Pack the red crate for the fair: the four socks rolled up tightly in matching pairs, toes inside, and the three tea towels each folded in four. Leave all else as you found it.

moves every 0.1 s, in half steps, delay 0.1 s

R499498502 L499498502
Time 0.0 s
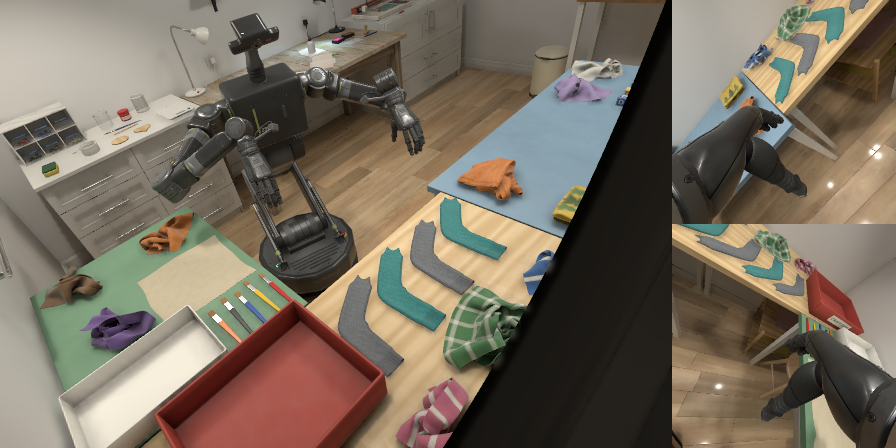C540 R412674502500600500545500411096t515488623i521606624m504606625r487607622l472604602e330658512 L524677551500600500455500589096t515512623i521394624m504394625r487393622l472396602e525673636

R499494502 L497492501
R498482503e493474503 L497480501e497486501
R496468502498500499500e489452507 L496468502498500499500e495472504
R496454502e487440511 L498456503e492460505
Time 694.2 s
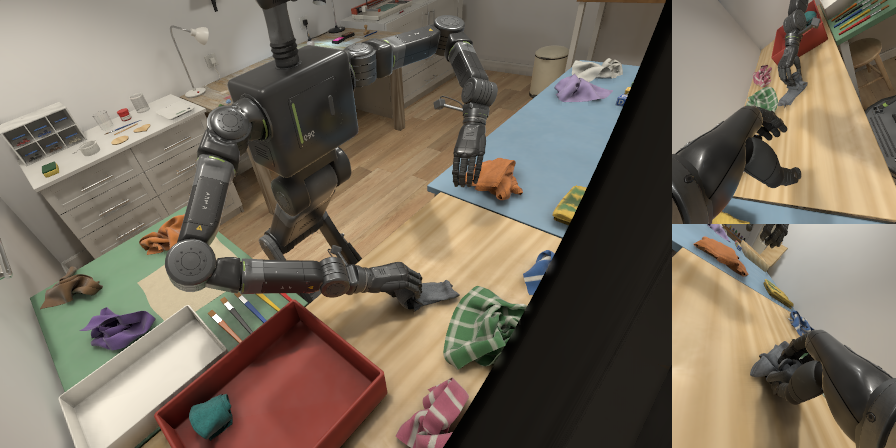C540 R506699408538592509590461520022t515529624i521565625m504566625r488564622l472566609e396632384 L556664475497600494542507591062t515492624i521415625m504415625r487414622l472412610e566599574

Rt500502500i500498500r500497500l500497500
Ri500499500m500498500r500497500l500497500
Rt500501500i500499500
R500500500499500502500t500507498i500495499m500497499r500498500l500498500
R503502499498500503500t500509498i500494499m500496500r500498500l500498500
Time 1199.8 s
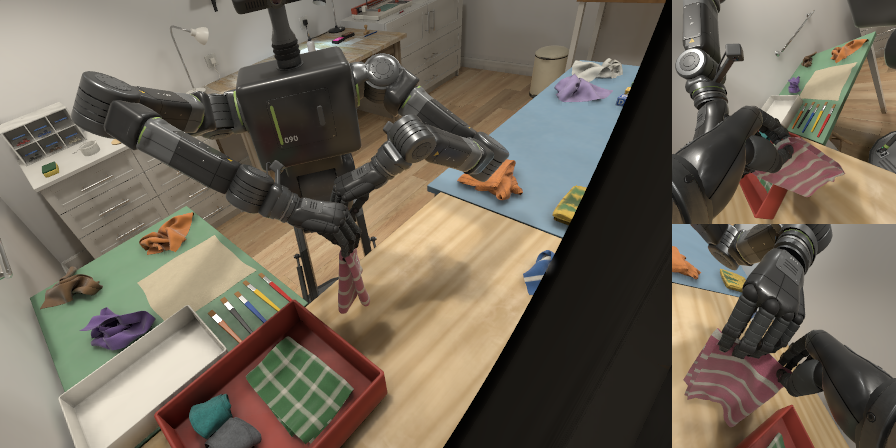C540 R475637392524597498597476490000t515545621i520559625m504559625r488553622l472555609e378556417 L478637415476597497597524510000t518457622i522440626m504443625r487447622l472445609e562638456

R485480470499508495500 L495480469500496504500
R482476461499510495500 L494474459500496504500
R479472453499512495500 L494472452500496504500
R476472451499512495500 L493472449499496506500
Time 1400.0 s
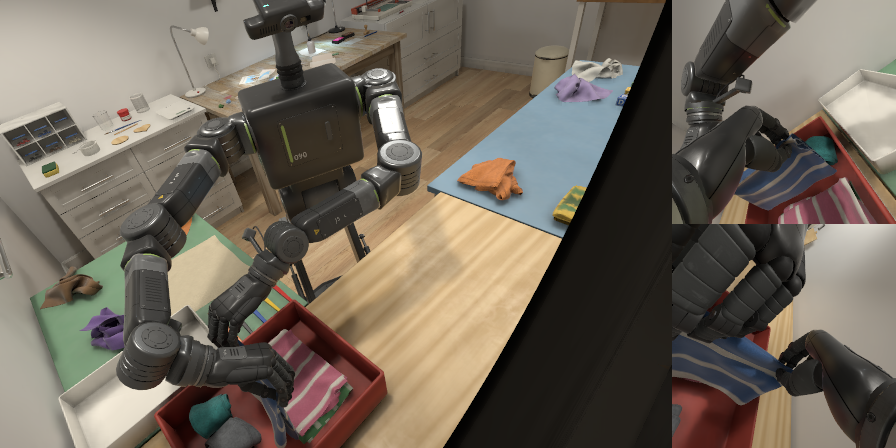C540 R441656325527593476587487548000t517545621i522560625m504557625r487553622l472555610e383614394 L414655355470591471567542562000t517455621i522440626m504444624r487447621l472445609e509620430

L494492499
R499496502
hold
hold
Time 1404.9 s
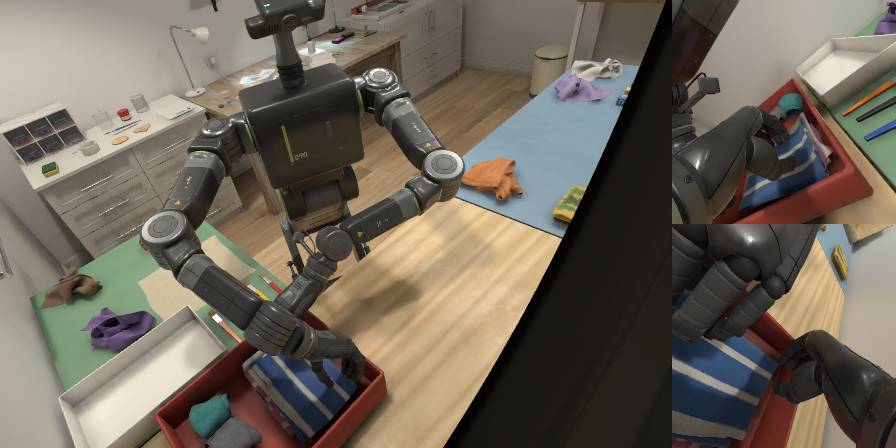C540 R464684346505595470577516562027t515526624i521568625m504568626r487569622l472571610e389620393 L437681376477595477569532564028t515475624i521432625m504432625r487431621l473429609e534636439

R503474507501500498500 L506474506
R502462504503502495500 L501464503
R500454500505506491500 L499454502e502466489
R495442497507508492500 L496442500
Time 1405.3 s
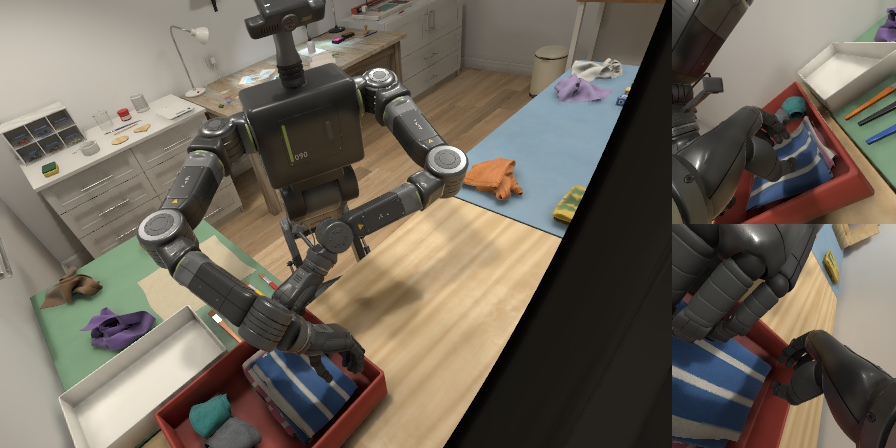C540 R464678347508596473578511562031t515524625i521570625m504570626r487571622l472572610e388619393 L437675376477595477569532565031t515476624i521430625m504430625r487429622l473428609e536633439

R491434495507508492500e488474500 L493434496
R491430492506508490500e489472498 L490430494
R489430491506506490500e487476502 L491430492
R489436491508506491500e492482502 L491436492
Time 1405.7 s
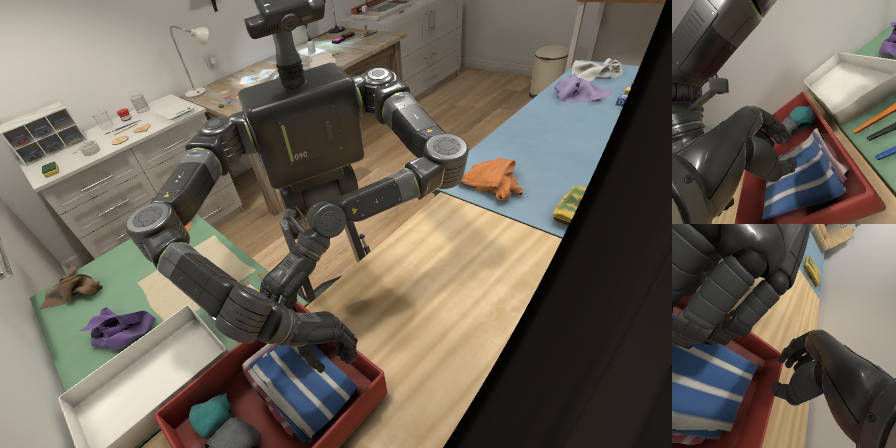C540 R463665345513596477582503558031t515524625i521570625m504570626r487571622l472572610e385614393 L435662375477595478569532565031t515476624i521430625m504430625r487429622l473428609e535624436

R491446495507506492500 L492446493
R497466498503504495500 L496466500
hold
hold
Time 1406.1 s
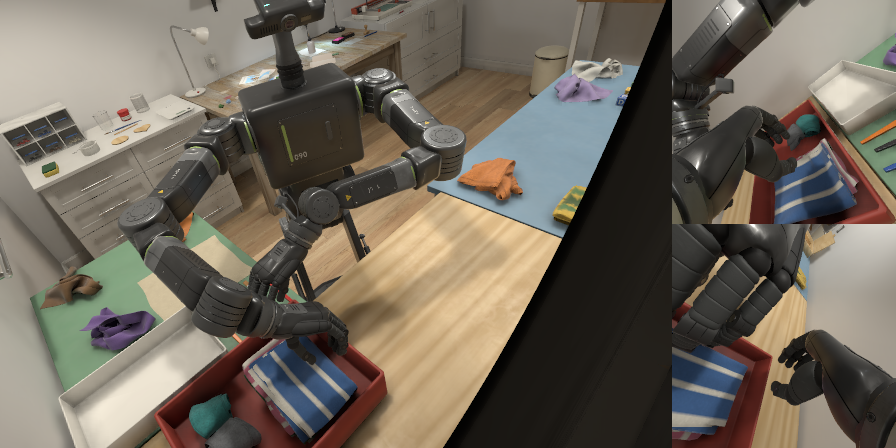C540 R461656344517597480584497555031t515524625i521570625m504570626r487571622l472572610e383611394 L434653374477595478569532565031t515476624i521430625m504430625r487429622l473428609e533617434

R502498504500500500500
L502498501
R501498503
R496496500500504500500t500495500i500504500m500504500r500504500l500505500 L503496507t500505500i500494500m500495500r500495500l500495500
R491494495502510501500t500490500i500509500m500509500r500509500l500509500 L511494513500496500500t500510500i500490500m500491500r500491500l500491500
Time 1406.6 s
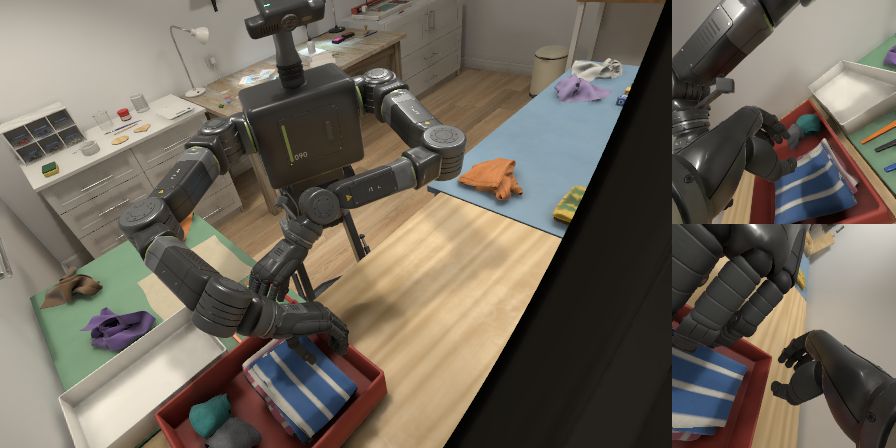C540 R461656344517597480584496555031t515524625i521570625m504570626r487571622l472572610e383611394 L434653373477595478569532565031t515476624i521430625m504430625r487429622l473428609e533617434

R483490490502516504500 L520490521503494499500
R473488486501522505500 L527488533503492499500r500495500l500495500
R467486485501528505500i500502500 L533486538501490498500
R464486486503530507500 L534486541502490497500
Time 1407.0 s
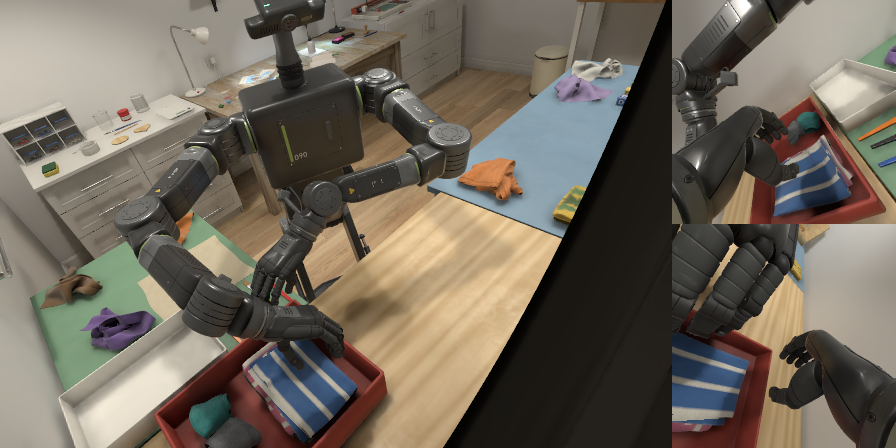C540 R457655341513597480589498545048t515515625i521578626m504579626r487579622l472581610e380609394 L438651377478595478567531568049t515485624i521421625m504421625r487421622l473419609e537617436

R461486483503532507500 L536486541504490498500
R460488485504532505500e473482510 L539486540504488498500e533488515
R461492488504532505500t500495500i500505500m500505500r500505500l500505500 L539488540502488497500t500505500i500495500m500495500r500495500l500496500e535484516
R461492488504532505500t500490500i500510500m500510500r500510500l500510499 L539490540502488497500t500510500i500490500m500490500r500490500l500493500e530490516
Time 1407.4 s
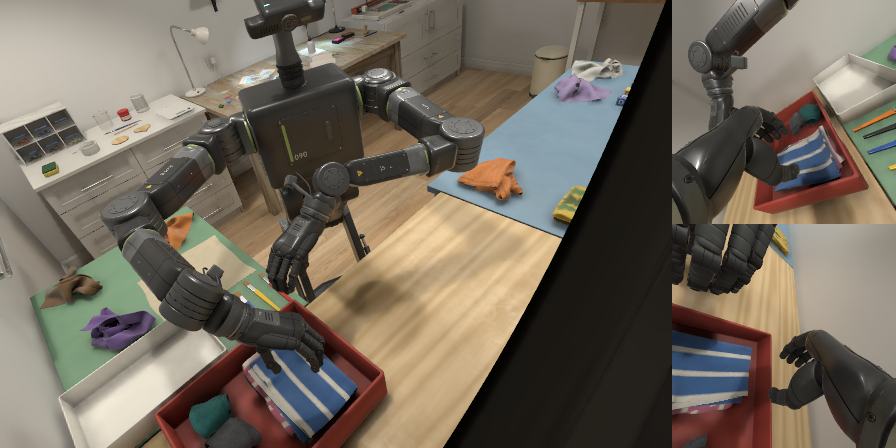C540 R448653338504598481597501523050t515514625i521579626m504579626r487579622l472581610e374606396 L445649385481596478561529574050t515486624i521421625m504421625r487420622l473418609e545616439

R460496490503532502500 L539492540504488498500e529496518
R459496491504532498500r500506500 L539492540504486498500m500494500e529496518
R456498495506532494500 L539492540504484498500l500497499e527494516
R455498497507530492500 L539492540503484499500e526494518
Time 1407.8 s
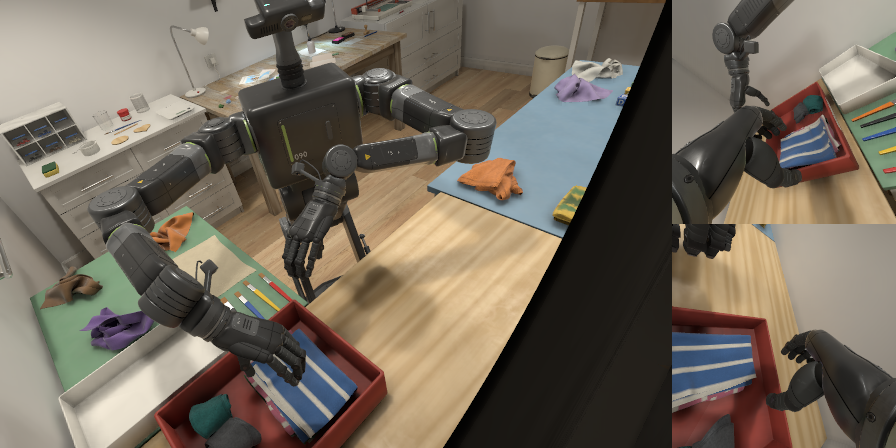C540 R439652335499599484600501499068t515505625i521589626m504588626r487589622l472591609e367604399 L454647394485596478554527580069t514495624i521411625m504412625r487411622l473411609e551615443

R453498497505530491500 L540492538503484499500
R453500500504532493500 L541494536504484498500
R451504503506532494500 L542494539504484498500
R453502504506532494500 L542494539504484498500
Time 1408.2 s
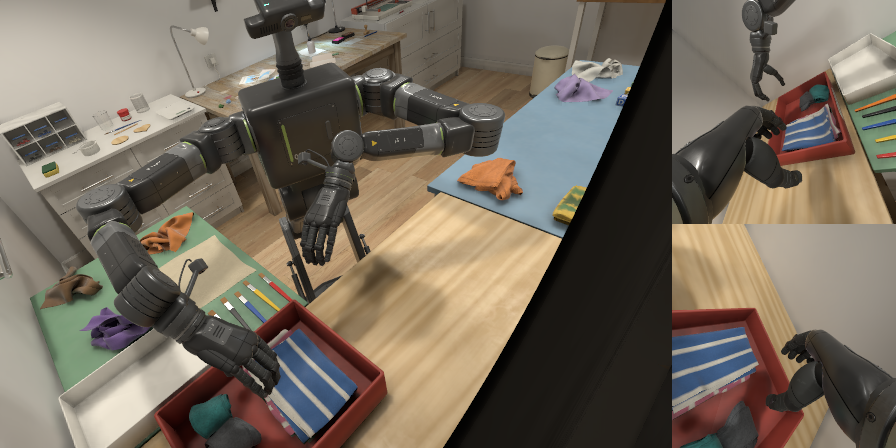C540 R429652334501599488597496476069t515504625i521589626m504589626r487590622l472591609e358605404 L462646401488597478544525586070t514496624i521411625m504411625r487411622l473408608e557614447

R452504506504532493500 L543496537502484497500
R450504510505532491500 L543496537501484498500
R452506511505530491500 L539496535503486499500
R454506510506528494500 L536496533504486498500
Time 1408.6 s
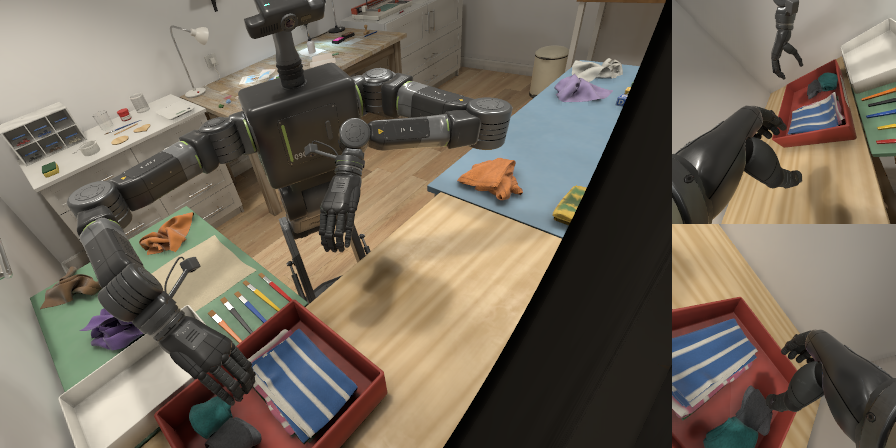C540 R419654335504600492588493454069t515504625i521589626m504589626r487590622l472591609e349606410 L471646409492597478534523591070t515496624i521411625m504411625r487411622l473408608e562613452

R463506511505522496500 L530496527504488498500e518488513
R472504509502516497500 L525498520503492499500e509488512
R484502507501510498500 L516500512501494498500
R493498503 L508498507
